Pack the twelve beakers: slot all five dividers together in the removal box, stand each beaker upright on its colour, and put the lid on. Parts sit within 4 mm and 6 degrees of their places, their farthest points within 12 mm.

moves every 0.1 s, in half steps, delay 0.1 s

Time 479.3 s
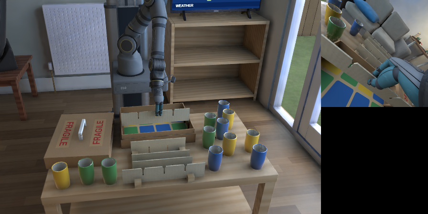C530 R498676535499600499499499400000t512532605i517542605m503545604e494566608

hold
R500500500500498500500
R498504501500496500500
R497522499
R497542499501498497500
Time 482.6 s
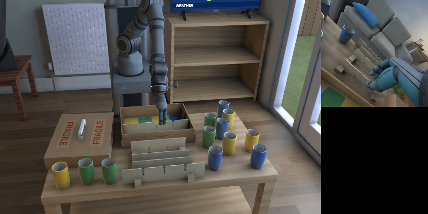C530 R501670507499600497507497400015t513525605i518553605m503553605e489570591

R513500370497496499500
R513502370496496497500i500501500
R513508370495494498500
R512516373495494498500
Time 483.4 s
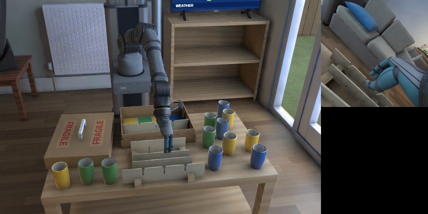C530 R505674465500600494512494401016t513525605i518553605m503553605e483597563

R503550483
R502528495
hold
hold
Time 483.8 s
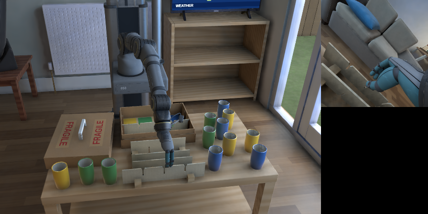C530 R506683459501600493513493401016t513525605i518553605m503553605e482610559

hold
R498518501
R498534501t500504500i500497500m500497500
R498544501t500506500i500495500m500495500
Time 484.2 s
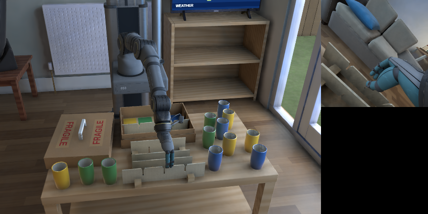C530 R506684459501600493513493401016t513525605i518553605m503553605e482610559

R500538500t500506500i500495500
R500524500t500506500i500495500m500495500
R500512500t500506500i500495500m500495500
Rt500506500i500494500m500495500
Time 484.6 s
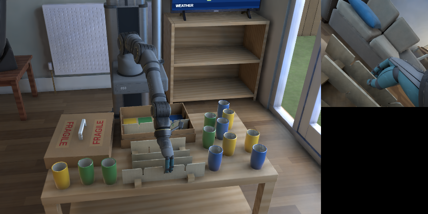C530 R506691459501600493513493401005t513531605i518548605m503548605e482615558

R499500498t500502500
R499500498t500506497i499497498m500499498
Rt501511495i499495497m501498498
Rt501515494i499494497m501497498
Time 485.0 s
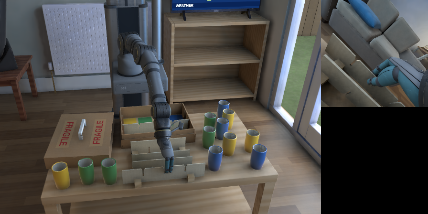C530 R506691459501600493513493401000t513532606i518545606m503545606e482616558

Rt501513495
Ri499492497
hold
Rm500495498
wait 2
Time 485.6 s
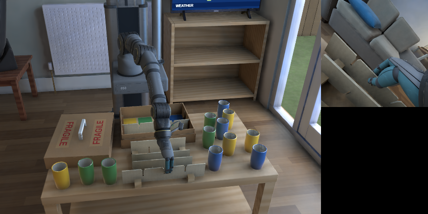C530 R506691459501600493513493401000t513535604i517546605m504546605e481616558

R500490500
R500480500
R500462500
R500448500
R500428500
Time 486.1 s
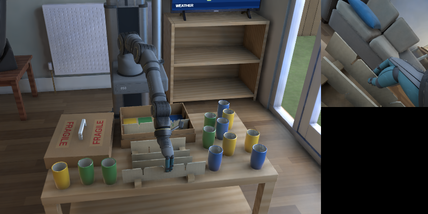C530 R506689459501600493513493401000t513535604i517546605m504546605e482614558

R498414501
R498404501
R498404501
R498416501
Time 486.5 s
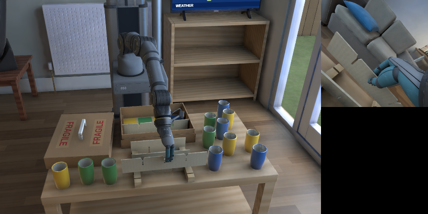C530 R506676459501600493513493401000t513535604i517546605m504546605e481605560

R500434500
R498460501
R499480498
hold
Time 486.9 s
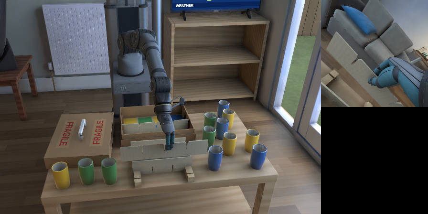C530 R506664459501600493513493401000t513535604i517546605m504546605e481599561

hold
hold
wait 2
B500499500
B500497500
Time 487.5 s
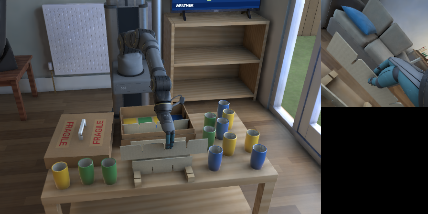C530 R506663459501600493513493401000t513535604i517546605m504546605e481599561

B500496500
B500495500
B500494500
B500492500
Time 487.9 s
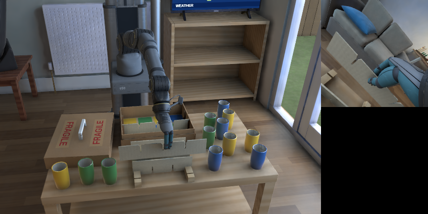C530 R505663458501600493513493401000t513535604i517546605m504546605e479599561

B500491500
Rt502511496 B500490500
B500490500
B500489500
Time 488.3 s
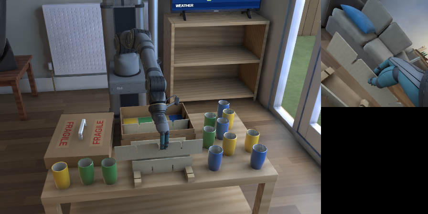C530 R501663458501600493513493401000t513534604i517546605m504546605e476599561

B500489500
B500489500
B500489500
B500489500
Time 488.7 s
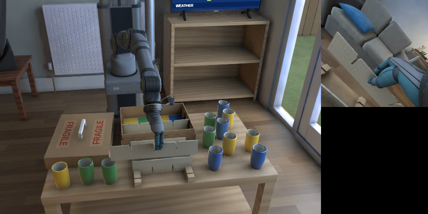C530 R497663457501600493513493401000t513534604i517546605m504546605e472599560

B500489500
B500489500
B500490500
B500491500
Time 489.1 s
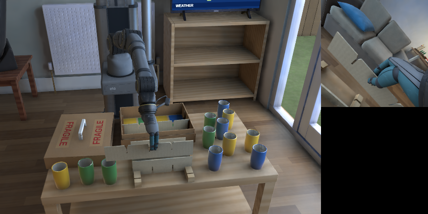C530 R493663457501600493513493401000t513534604i517546605m504546605e467599559

B500493500
B500494500
B500495500
B500496500
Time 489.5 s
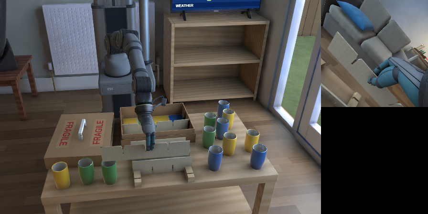C530 R489663456501600493513493401000t513534604i517546605m504546605e464599559

hold
hold
B500499500
hold
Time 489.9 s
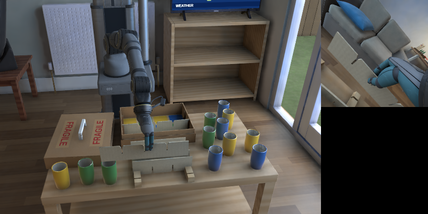C530 R489663456501600493513493401000t513534604i517546605m504546605e463599559

hold
B500499500
B500498500
hold
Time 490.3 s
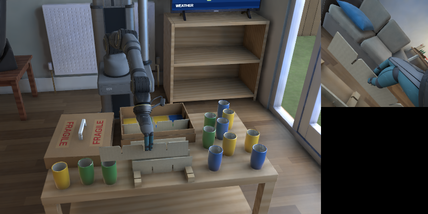C530 R488663456501600493513493401000t513534604i517546605m504546605e463599559

B500498500
B500497500
B500496500
Rt500511496 B500496500
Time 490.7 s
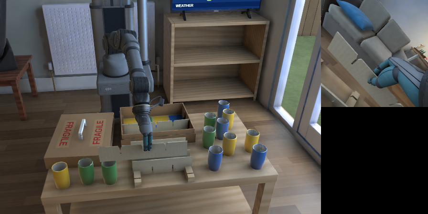C530 R487663456501600493513493401000t513534604i517546605m504546605e462599559

B500496500
B500496500
B500496500
B500495500
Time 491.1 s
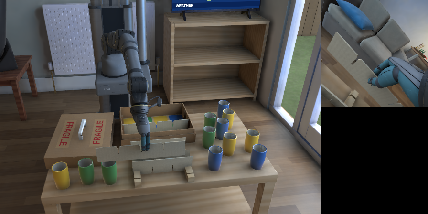C530 R486663456501600493513493401000t512534604i517545605m504546605e460599558

B500495500
B500495500
B500495500
B500494500
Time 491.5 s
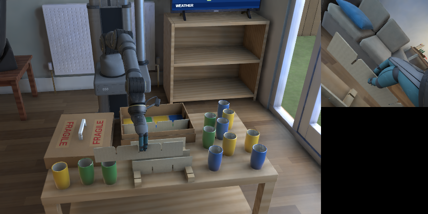C530 R484663455501600493513493401000t512534604i517545605m504546605e458599558

B500494500
B500494501
B500494501
B500494500
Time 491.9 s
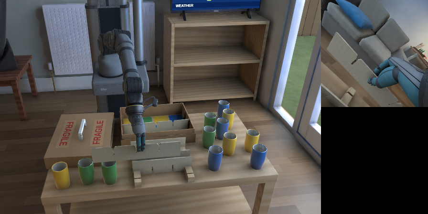C530 R482663455501600493513493401000t512534604i517545605m504546605e456599558

B500494499
B500494500
B500494500
B500495500
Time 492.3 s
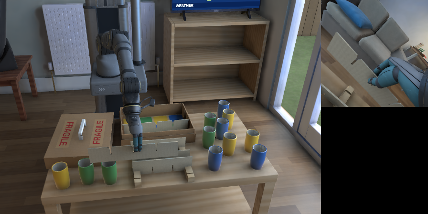C530 R479663455501600493513493401000t512534604i517545605m504546605e454599558

B500495500
B500495500
B500494500
B500494500
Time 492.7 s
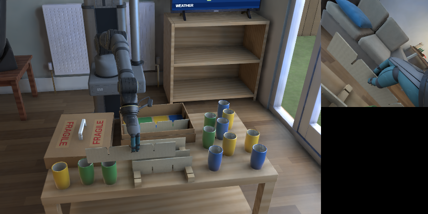C530 R477663454501600493513493401000t512534604i517545605m504546605e452599557

B500495500
B500495500
B500496500
B500496500
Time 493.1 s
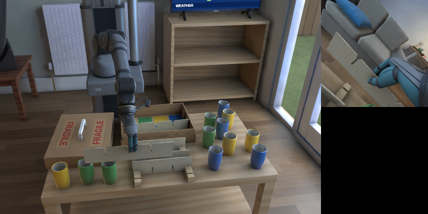C530 R475663454501600493513493401000t512534604i517545605m504546605e449599557

B500496500
B500496500
B500496500
B500497500
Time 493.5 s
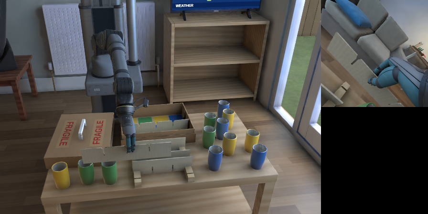C530 R473663454501600493513493401000t512534604i517545605m504546605e448599557

B500497500
hold
B500498500
Rt501510497i500492497
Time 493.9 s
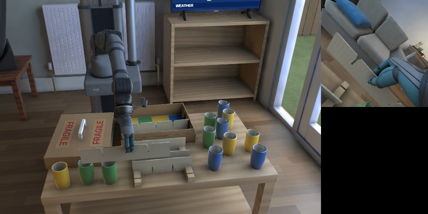C530 R472663454501600493513493401000t512534604i517545605m504546605e447599557

B500498500
hold
hold
hold
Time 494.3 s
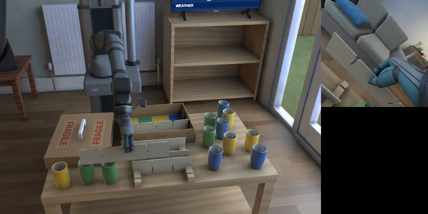C530 R472663454501600493513493401000t512534605i517545605m504545605e446599556

hold
Re492498497
Re481498494
Re471496492
Re469498491
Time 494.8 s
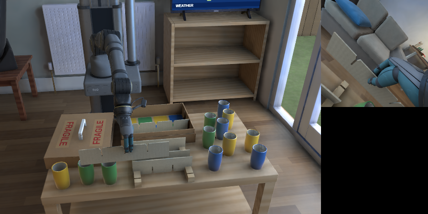C530 R472663454501600493513493401000t512534605i517545605m504545605e445599556

Re468500489
Rt502511496i500493497e466504490
Re466506490
R500500509
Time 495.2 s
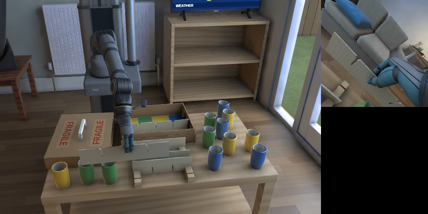C530 R472663454501600493513493401000t513534605i517545605m504545605e440599554

R506500529e483468506
R514502558e496436527
R524504591e510410546
R530508617e529400566
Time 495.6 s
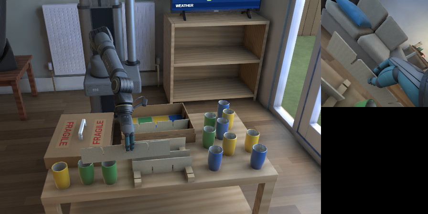C530 R473663457501600493513493401000t513534605i518545605m504545605e436595555

R530510630e542404579
R529510638e552416586
R529510638
R531510637
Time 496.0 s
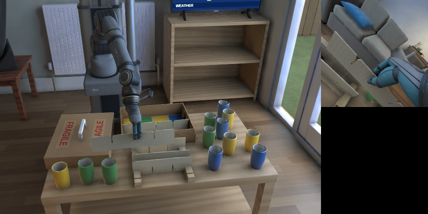C530 R478665478501600492514492401000t513534605i518545605m504545605e442579567

R531512637501498502500
R533512636
R533510636
R533510636
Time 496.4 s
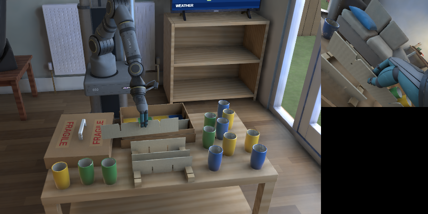C530 R483667501501600492515492401000t513534605i518545605m504545605e454570585

R533508636500500500500
R531510637
R530510635
R533510636
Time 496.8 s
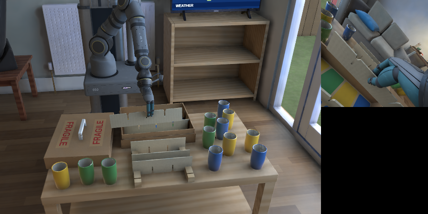C530 R488668524501600492515492401000t513534605i518545605m504545605e463569606

R534510633e483492594
R531510623e471488571
R525508602e469486545
R516506571e474486524
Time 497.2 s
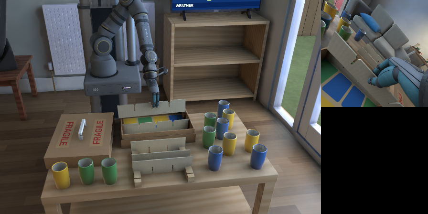C530 R494670546501600492514492401000t513534605i518545605m504545605e462569624

R508502538e484490508
Re494496501
hold
hold
